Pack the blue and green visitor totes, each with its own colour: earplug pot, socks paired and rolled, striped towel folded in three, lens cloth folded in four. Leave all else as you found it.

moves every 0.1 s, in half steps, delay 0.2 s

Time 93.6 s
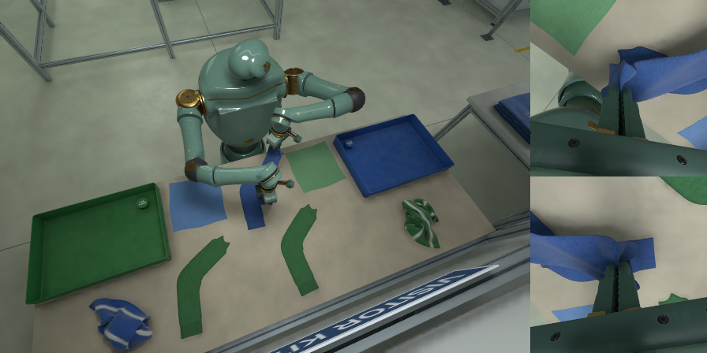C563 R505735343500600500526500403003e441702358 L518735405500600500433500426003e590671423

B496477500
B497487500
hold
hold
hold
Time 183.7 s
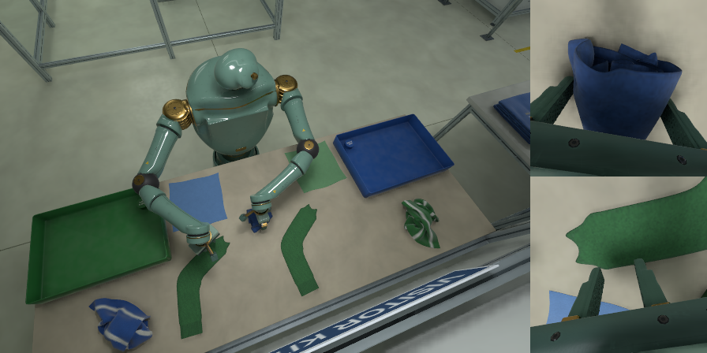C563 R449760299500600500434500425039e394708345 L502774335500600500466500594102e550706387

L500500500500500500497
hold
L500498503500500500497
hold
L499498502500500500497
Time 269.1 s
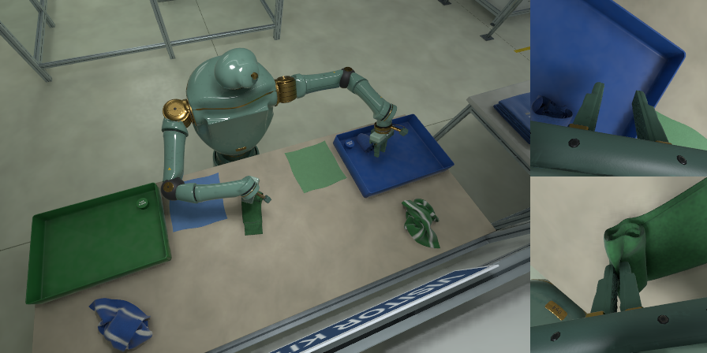C563 R494760361509593535475536410006e417717345 L641733401527591467423500436036e602698487

R493512482517478498500
R493512482517478498500
R492512481514478498500
R492510481514478498500
R493510482513480500500
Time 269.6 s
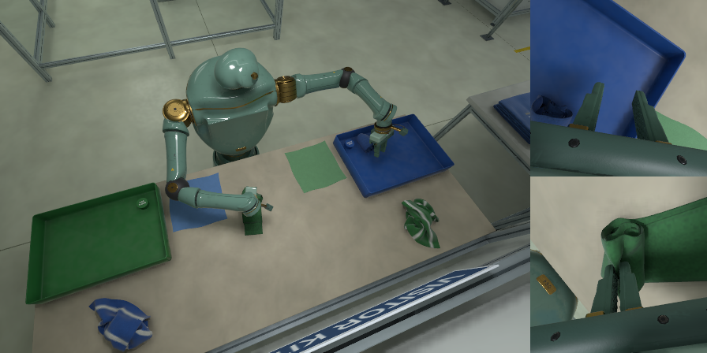C563 R492762356502586551495551414005e421719345 L641733401527591467423500436036e602698487

R497510480507486500500
R500512480503490500500
R501510483498492499500
R501510483498494499500
R501508486497496500500
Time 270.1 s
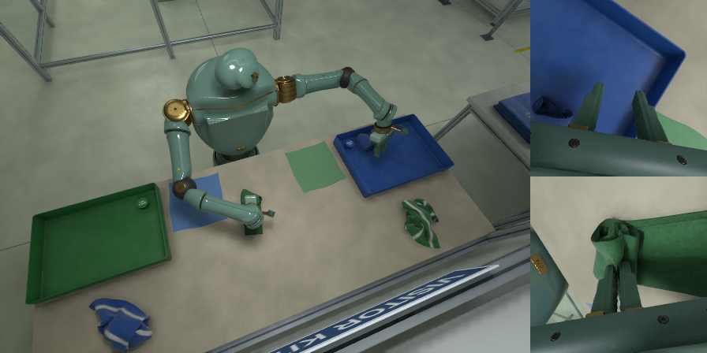C563 R491765351494581558508559419005e427719346 L641733401527591467423500436036e602698486

R500506490
R499502494498498499500
hold
R500500500
hold
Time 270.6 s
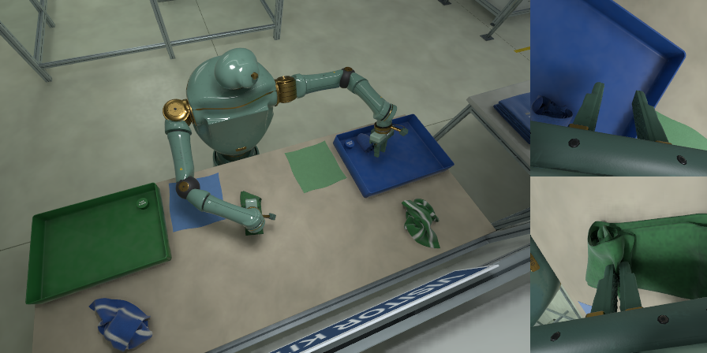C563 R491767347493582557510558419005e430719347 L641733401527591467423500436036e602698486

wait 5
R499500502500500500490
hold
R500500500500500500515
R500498500500500500509
hold
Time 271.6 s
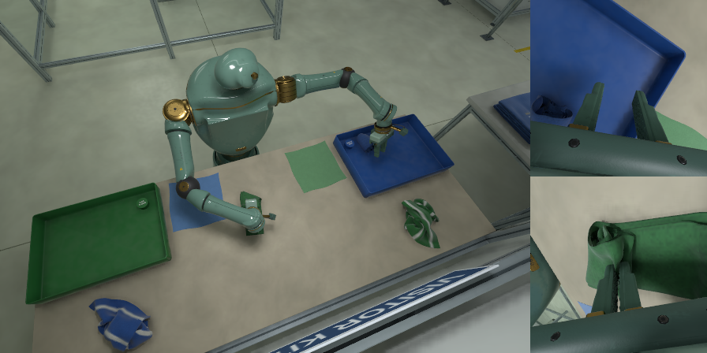C563 R491767347493582557510558419005e430719347 L641733401527591467423500436036e602698486

hold
hold
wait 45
R499500502500500500504
hold
R500498500
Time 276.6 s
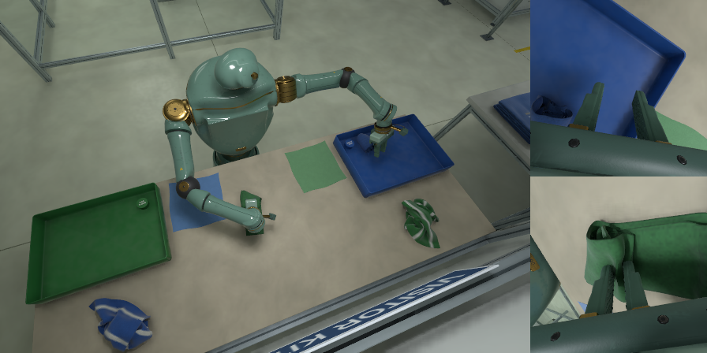C563 R491767347493582557510558419014e430719347 L641733401527591467423500436036e602698486

R501494496497500500500
R500490493496500499500
R501484488493500500500
R503480487491500498505
R502478491487500497500
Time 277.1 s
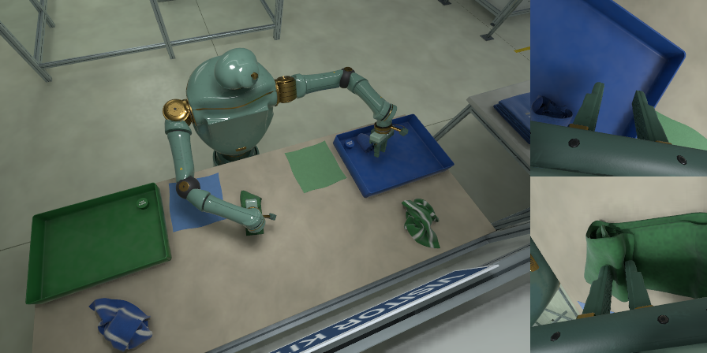C563 R492766346493582556510557418018e430718347 L641733401527591467423500436036e602698486

R498478499484500498509e482496494
R496476512477502497500
R495476524471504498515
R494474531468504496500
R493474532468502496507
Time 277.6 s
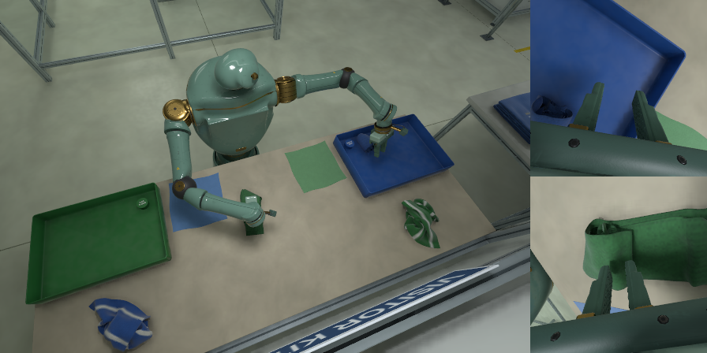C563 R492761345494589545511545411018e427716345 L641733401527591467423500436036e602698486

R493474532468502498500
R492476530471502498504
R493478525475502496500
R494486518481502498500
R497492510
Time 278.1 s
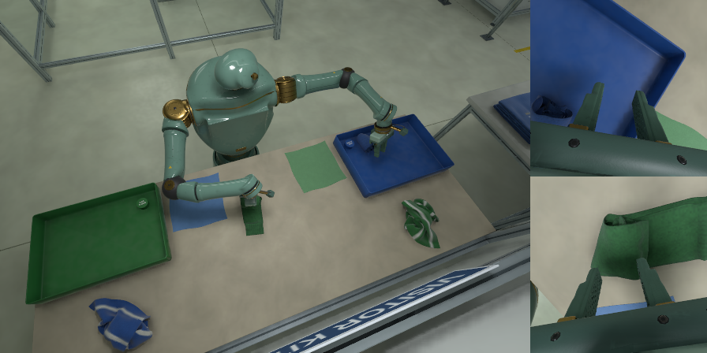C563 R490754353498599517509517402044e420711343 L641733401527591467423500436036e602698486

hold
hold
hold
hold
hold
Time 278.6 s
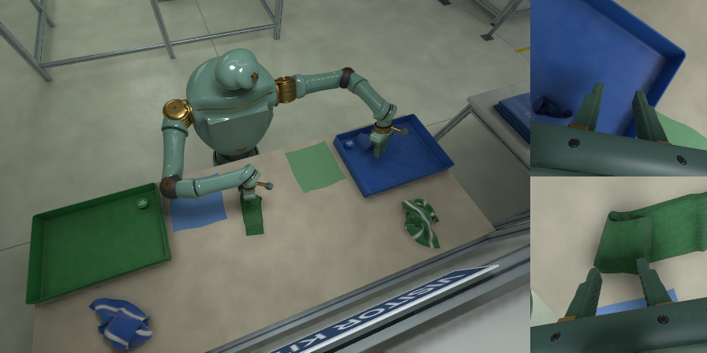C563 R489753356499600509509509401044e419708343 L641733401527591467423500436036e602698486

R500498500
R501498498
hold
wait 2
R500504507493502500500
R499512514487506500504
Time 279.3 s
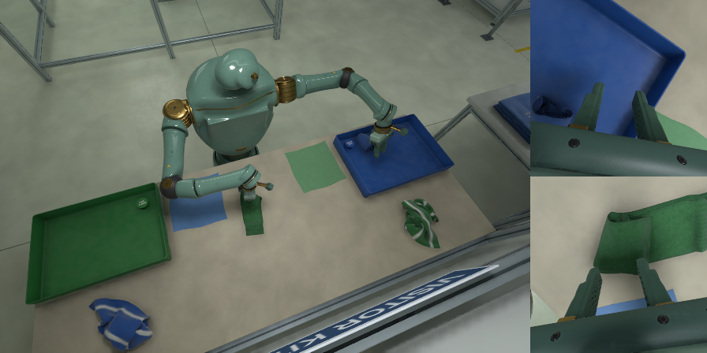C563 R490752355499600509509509401044e419708343 L641733401527591467423500436036e602698486

R499520524480508500500
R498526529474510501500e513506503
R497528530470512500500e520506503
R498528529470512500500
R499530522476508499500
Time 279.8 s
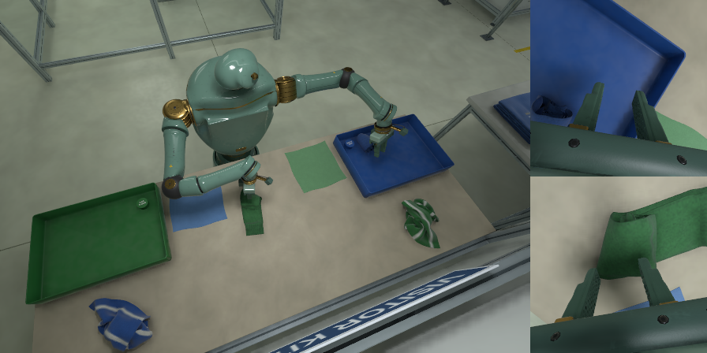C563 R490757360500600493502493400048e421709343 L641733401527591467423500436036e602698486

R499530514480504500503
R498530506483502499500
R500530500484502501495
R500528497490500500500
R500522497494500501500
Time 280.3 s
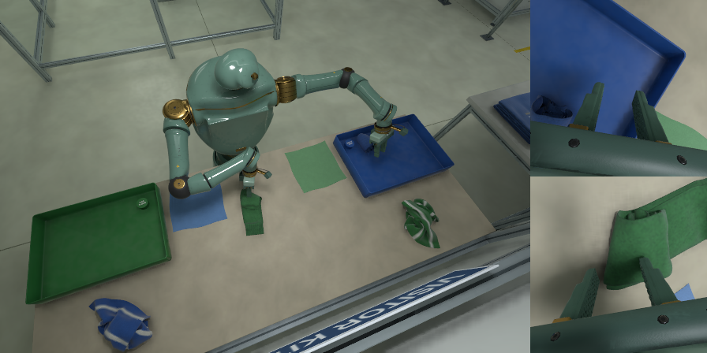C563 R489765364499596473496473404051e426710344 L641733401527591467423500436036e602698486

R498518499497500500500
R500514497
R500512497
R498508499
hold
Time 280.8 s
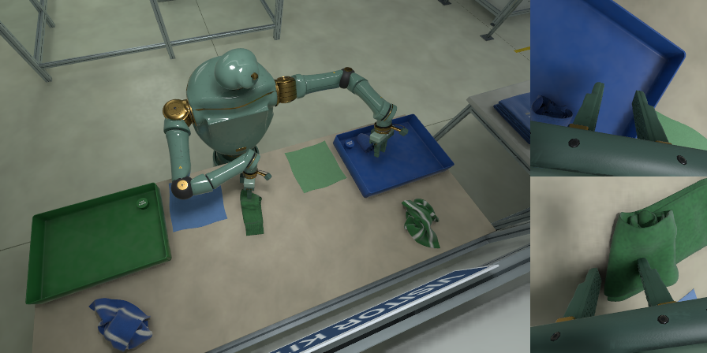C563 R489770363499595469496469405046e427714345 L641733401527591467423500436036e602698486

hold
hold
R500500500500500500495
R500502497
R501502496503500500495
hold
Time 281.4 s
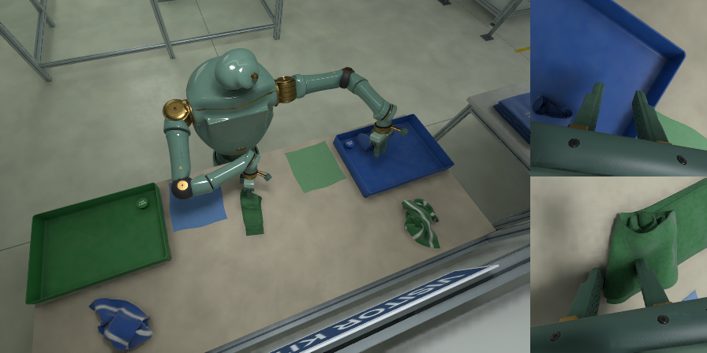C563 R489771363499595469497469405041e427715345 L641733401527591467423500436036e602698486

R500500497503500500495
R500500497
R500500497503500500495
R500500497
R501502496503500500495
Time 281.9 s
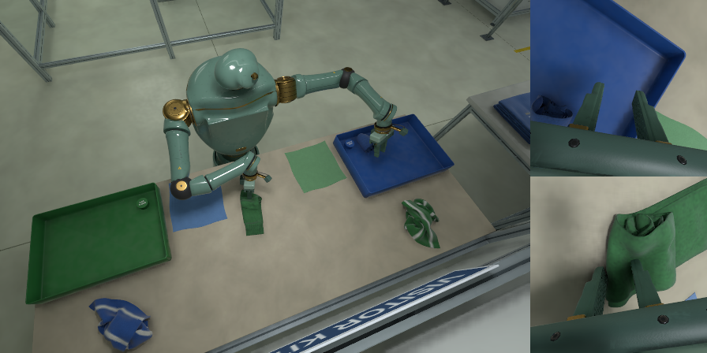C563 R490771362499596471496471404026e426715345 L641733401527591467423500436036e602698486

hold
R500500497502500501495
R500500500
R500500500500500500495
hold
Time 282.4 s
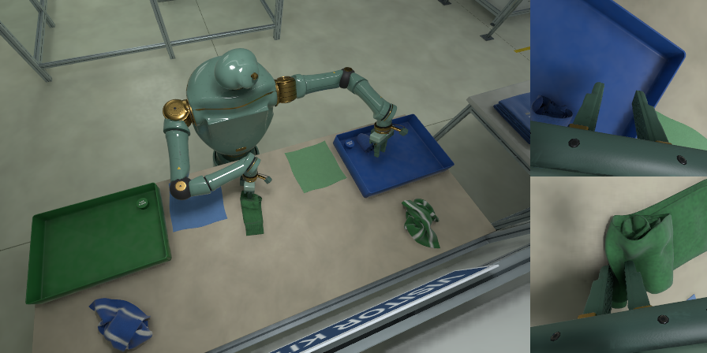C563 R490772361499596473496473404017e425716345 L641733401527591467423500436036e602698486

R499500502500500500496
hold
R499502502500500500497
hold
hold
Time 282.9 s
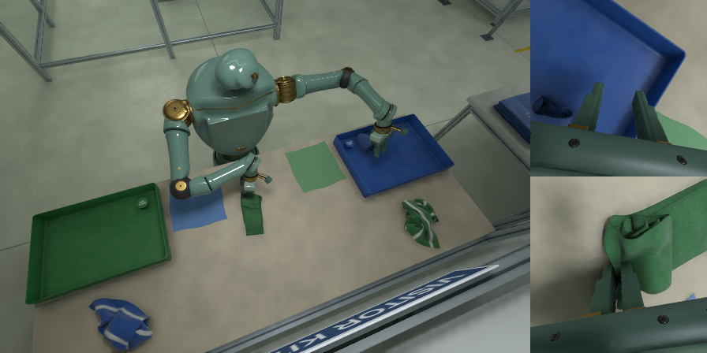C563 R490771361499596472496472404007e426715345 L641733401527591467423500436036e602698486

hold
R499498504504498498500
R498494509508494499500
R497490518513492500500e489508501
R496486525516492499500
R496486528516494499500
R497484523514494501500
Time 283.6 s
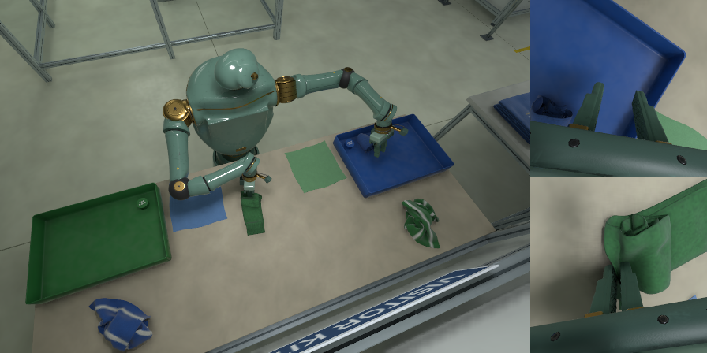C563 R489770363500597477499477403007e424716345 L641733401527591467423500436036e602698486

R499482512514494501500
R500478500514494501500
R500478490517496501500
R502478484517496501500
R502478481516496499500
